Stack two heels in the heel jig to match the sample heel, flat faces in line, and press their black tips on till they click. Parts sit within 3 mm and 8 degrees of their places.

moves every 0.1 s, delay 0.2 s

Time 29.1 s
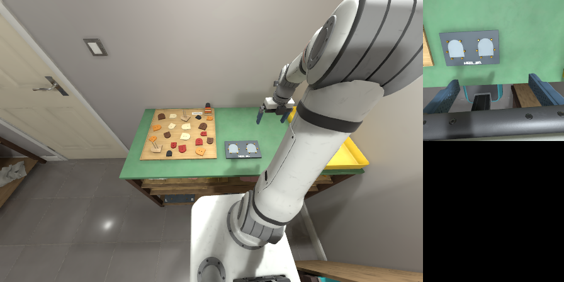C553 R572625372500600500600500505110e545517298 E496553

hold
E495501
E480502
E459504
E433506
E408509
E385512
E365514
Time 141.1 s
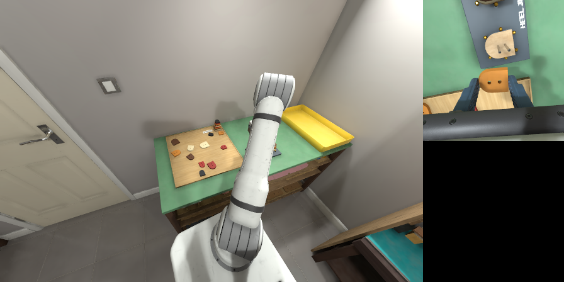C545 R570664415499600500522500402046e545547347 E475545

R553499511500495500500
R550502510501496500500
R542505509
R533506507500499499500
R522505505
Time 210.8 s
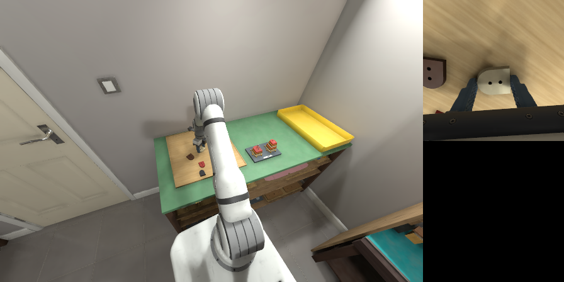C545 R482692421500600500552500585052e497564361 E475545

hold
R500494500
R501487500
R507483499
R515483498500501500500
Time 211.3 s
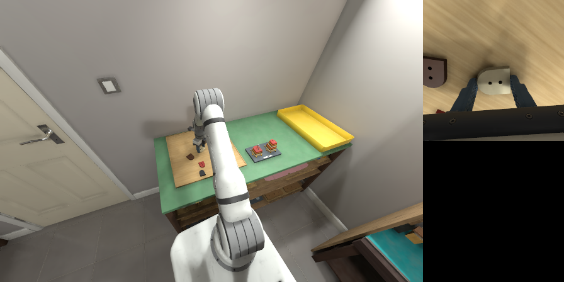C545 R482691421500600499552500585052e497563360 E475545

R527484499500507500500
R538486498500513500500
R543488497500522500500
R543488497500528500500
R542489497500531500500
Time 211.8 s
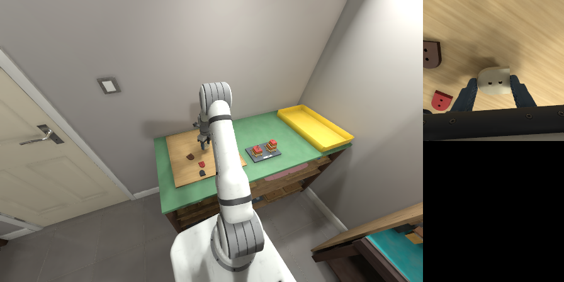C545 R493682420500600500560500580052e504556357 E475545

R542490497500532500500
R543490497500533500500
R542490497500533500500
R542490497500532499500
R542490497499532499500
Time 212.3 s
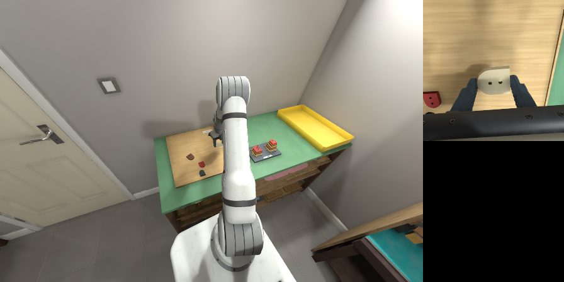C545 R516677419499600500594501534052e517551354 E475545

R542489498500532500500
R542489498500533500500
R541490497500533500500
R541490497500532500500
R542490497500532500500
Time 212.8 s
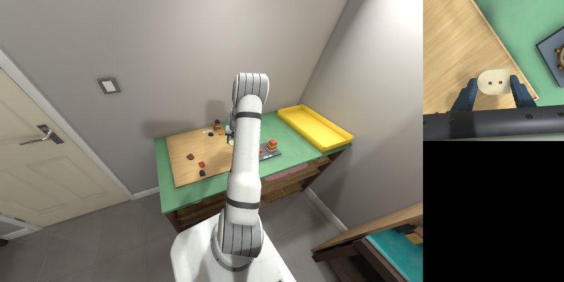C545 R538671417499600500597501474052e529548351 E475545

R542490497500532499500
R542490497500532499500
R542490497500532500500
R542492497500528500500
R542495498500523500500
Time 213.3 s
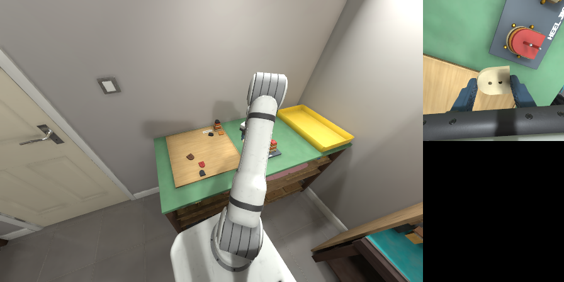C545 R561666415500600500565500424052e540547348 E475545

R536498498500515500500
R529501498500507500500
R520503498500502499500
R513503499
R506501500
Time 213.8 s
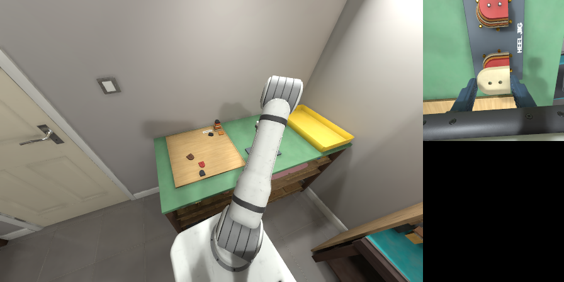C545 R581664414499600500533501406052e550549346 E475545

hold
hold
R496500498
R492501497
R490502496
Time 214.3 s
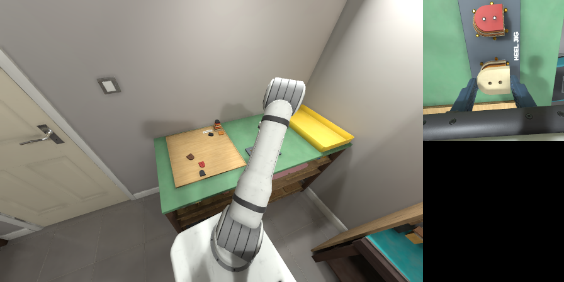C545 R584665413500600500533500406052e551550346 E475545

R490503496
R491505497
R493507498
R496507499
R499506500
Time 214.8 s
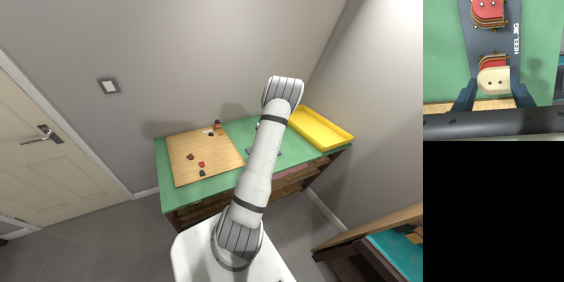C545 R580666412500600501533500406052e549549346 E475545

R501506500
R501505500
R500505500
R500505500
hold
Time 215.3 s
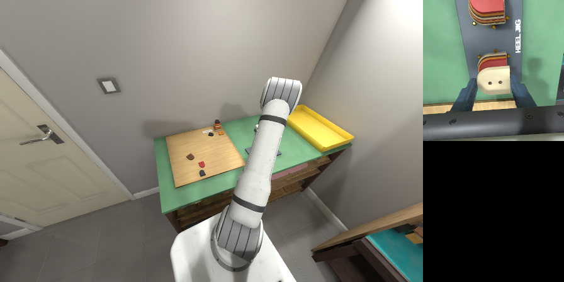C545 R579670411500600500533500406052e549550347 E475545

R500501500
hold
hold
R500507500
R500513500
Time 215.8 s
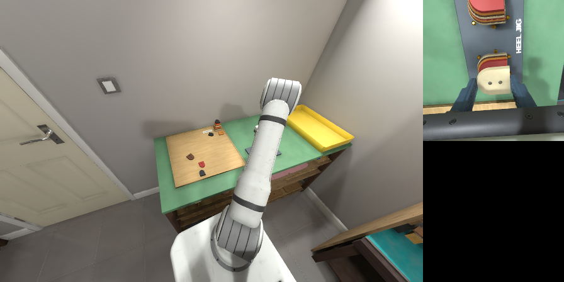C545 R579671411500600500533500406052e550551348 E475545

R500516500
R500515500
R500511500
R501505500
R500502500
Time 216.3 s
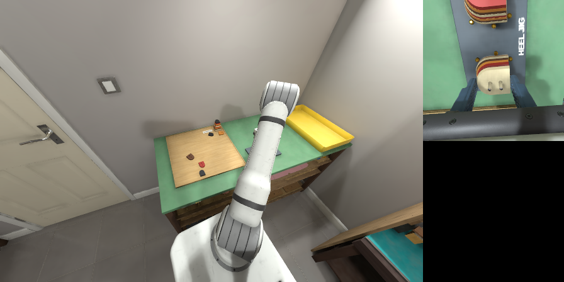C545 R579677411500600500533500406052e551554350 E475545

R500501499
hold
hold
R500501500500500500512
hold
hold
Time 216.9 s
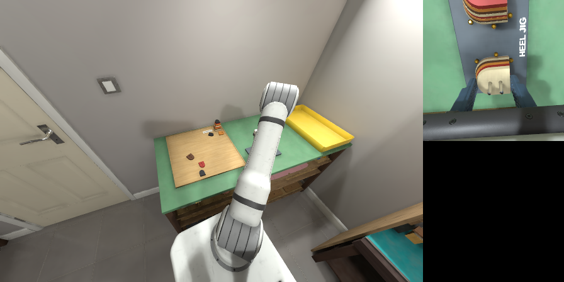C545 R579679411500600500533500406052e551555351 E475545

hold
R500496499
R500490499
R496487500
R488487500
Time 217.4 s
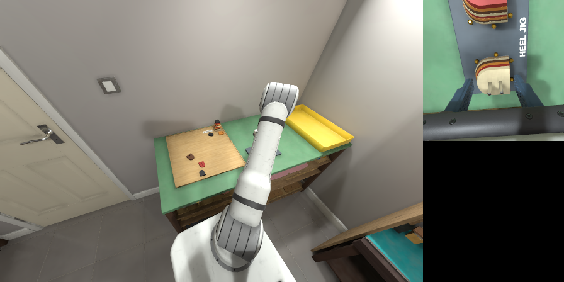C545 R579678411500600500533500406064e551555351 E475545

R477491499
R464497497500499500500
R454501496500497500497
R449503496500494501500
R447504496500493501500
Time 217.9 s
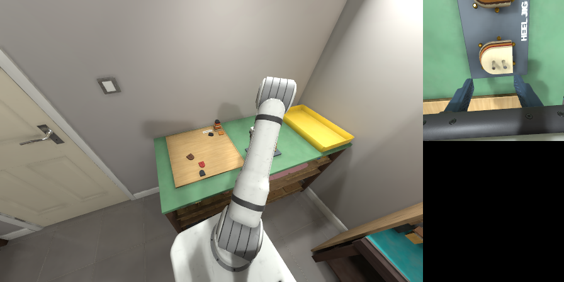C545 R569673411500600501534500406064e545550349 E475545

R446504496500493500500
R445504496500492500500
R445504496500492501500
R446504496500493501500
R446504496500493500500
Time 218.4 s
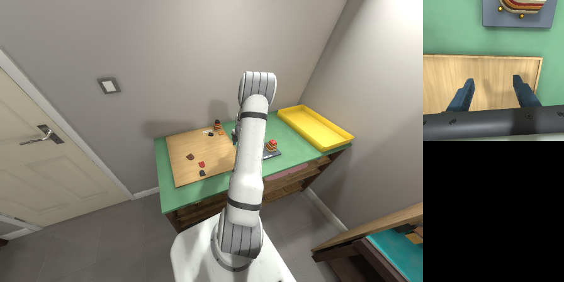C545 R541676409501600501545500411061e530546349 E475545

R446504496500492500500
R446504495499492501500
R446504495499492501500
R446504496500493500500
R446504496500493500500
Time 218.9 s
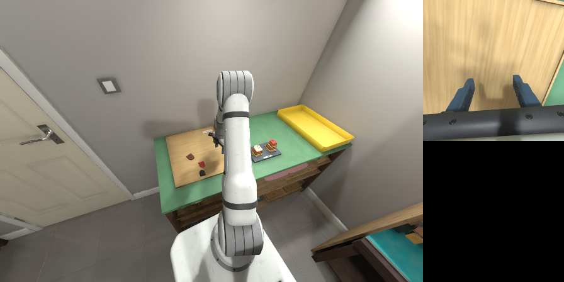C545 R512678407500600500557500418061e514546350 E475545

R446504496500492501500
R448505496500493501500
R451506496500495501500
R458506496500496501500
R466506498
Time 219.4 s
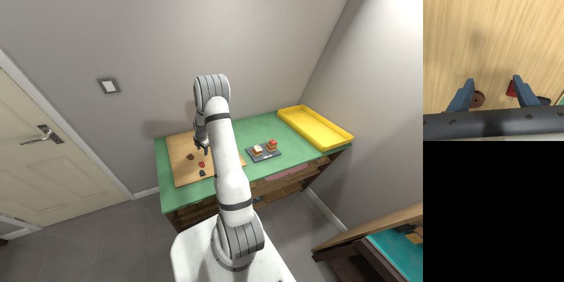C545 R483680405500600500568500427061e498549350 E475545

R475506498
R483505499
R491503499
R496502500
hold
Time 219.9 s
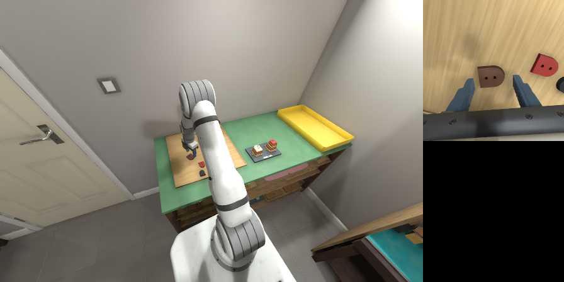C545 R466684404500600500571500429061e488553350 E475545

hold
R501499500
hold
hold
hold
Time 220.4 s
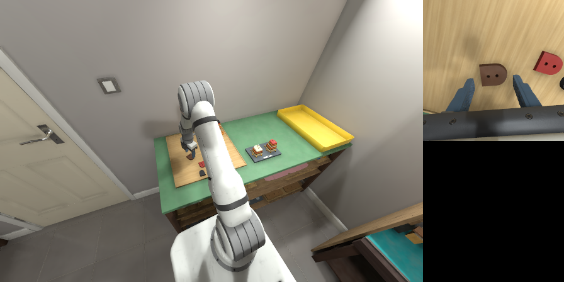C545 R465684404500600500571500429061e488553350 E475545

R501499500
hold
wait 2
R499506498
R499513498
R499516498
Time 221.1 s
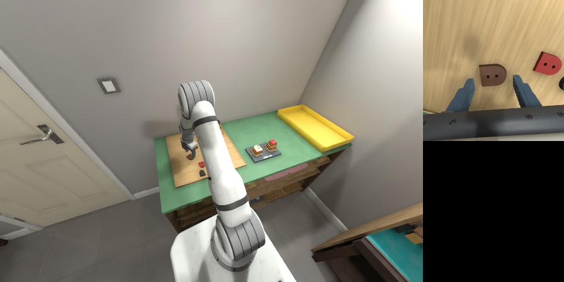C545 R465684404499600500571500429061e488553350 E475545

R499514499
R500510499
R500505500
R500502500
hold
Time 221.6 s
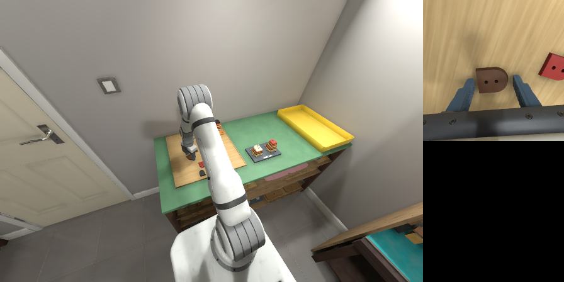C545 R465691404500600500571500429061e486557353 E475545

R500500500500500500483
hold
hold
hold
hold
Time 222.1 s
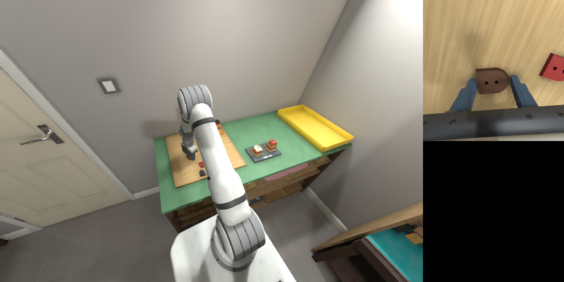C545 R465691404500600500571500429050e486558353 E475545

hold
R500500499500500500493
hold
R500500500500500500504
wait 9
R500494500
R501487500
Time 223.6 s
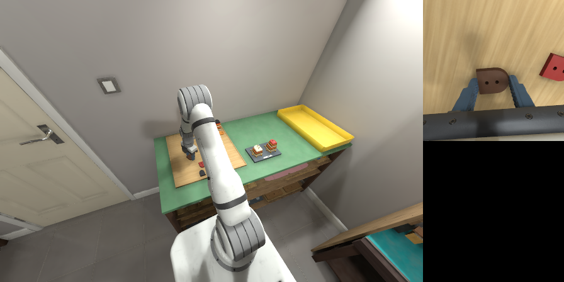C545 R465691404499600500571500429049e486558353 E475545

R508483500
R517482501500499500500
R530484502500492500500
R540486503500483499500
R544489502500475499500
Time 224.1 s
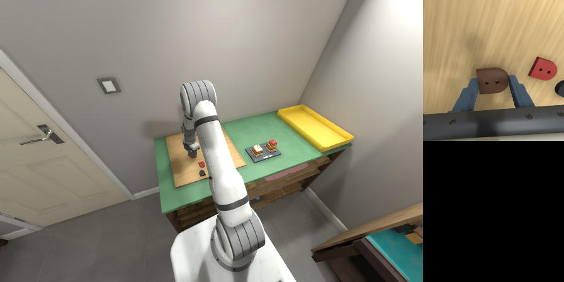C545 R470684404499600500572501431049e489553350 E475545

R542490502500469500500
R540490503500467500500
R540491503500466499500
R540491502500465499500
R539491502500465499500
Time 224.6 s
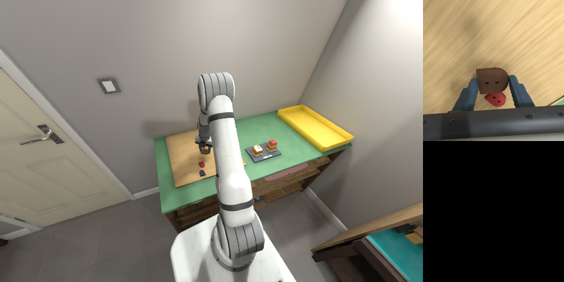C545 R492678405499600500597501475049e503547349 E475545

R539491503500466500500
R539491503500466500500
R540490503500466499500
R540491502500466499500
R539491503500465499500
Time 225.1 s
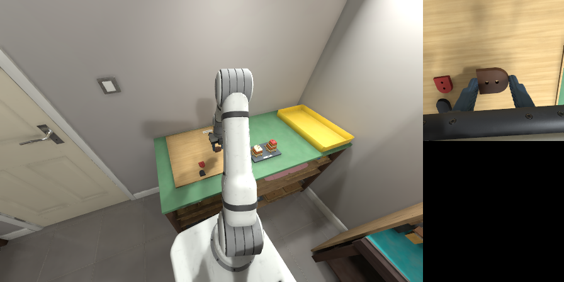C545 R513674406499600500592501538049e515544347 E475545

R539491503500465500500
R539490503500466500500
R540491502500466499500
R540491502500466499500
R539491503500466500500
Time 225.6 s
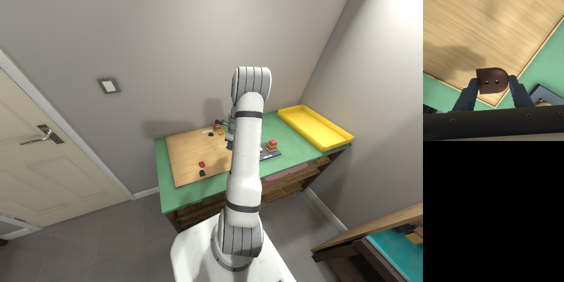C545 R535669408499600500551501586049e526542345 E475545

R539491503500465500500
R540492503500466500500
R542493502500469499500
R543494502501473499500
R538497503501482500500
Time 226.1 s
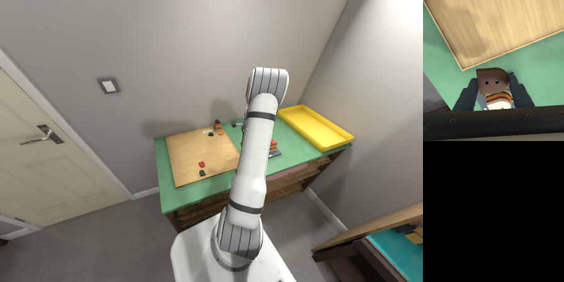C545 R556664409499600499491501600049e536542344 E475545

R532501502500491500500
R522503502500496499500
R514503501
R506502500500500500500
R502501500
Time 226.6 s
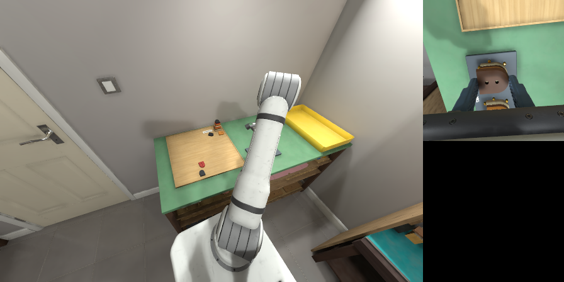C545 R573664410500600500467500594049e545545344 E475545

hold
hold
R503500501
R508500502
R511502503
R511503504
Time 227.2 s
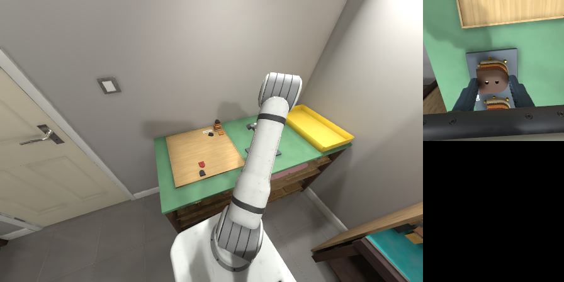C545 R574664410500600500467500595049e547546345 E475545

R509505503
R506507502
R503507501
R501506500
R500505500
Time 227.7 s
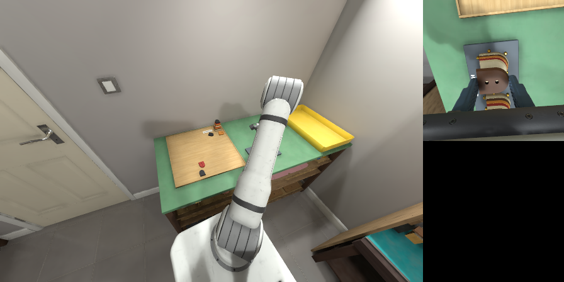C545 R579667411500600500468500595049e549549346 E475545

R500505500
R500505500500499500500
R500505500
R500504500
hold
